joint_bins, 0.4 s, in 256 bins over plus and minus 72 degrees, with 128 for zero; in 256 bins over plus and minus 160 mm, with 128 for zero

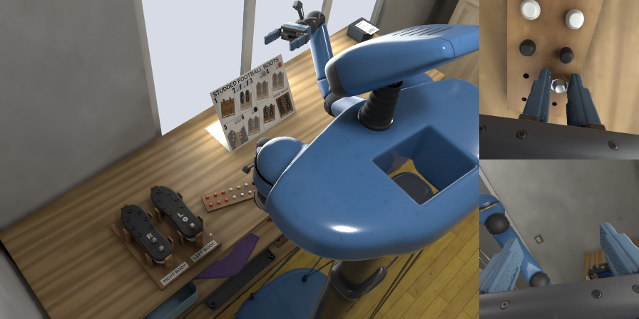R joints 17 47 80 117 -110 148, 565 -167 1445, -26 96 13, 93 29 -24, 94. L joints -37 24 53 0 -78 -65, 467 -75 830, 0 1 -100, 98 -21 0, 23. Torso joints 809. Base. Camera -356 683 2388, 49 -38 -79, -57 -82 4

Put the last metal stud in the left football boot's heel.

128 128 128 128 128 128 255 128 128 129 128 127 128 0 128 128 128 128
